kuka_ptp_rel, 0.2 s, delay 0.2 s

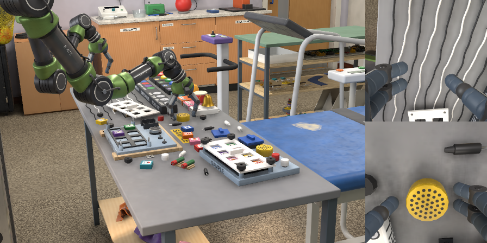R joints -31 28 76 -21 -69 -148, 623 66 823, 0 0 -100, -100 -1 0, 67, tips 0 -43 145, 12 41 147, -12 41 147. L joints 55 10 121 28 -100 146, 376 547 930, 0 0 -100, 99 14 0, 46, tips 0 32 145, 12 -31 147, -12 -31 147. Torso joints 577. Base. Camera 69 -1721 1387, 28 91 -30, 95 -30 -3

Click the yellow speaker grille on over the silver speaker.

R: PTP_REL {A1 -0.02, A2 0.00, A3 -0.09, A4 -0.03, A5 0.08, A6 0.06}
R: GRIP(55.6)
R: SET_thumb({thumb_x 0.0, thumb_y 2.2, thumb_z 0.0})
R: SET_index({index_x 0.0, index_y -2.0, index_z 0.0})
R: SET_middle({middle_x 0.0, middle_y -1.7, middle_z 0.0})
L: GRIP(45.6)
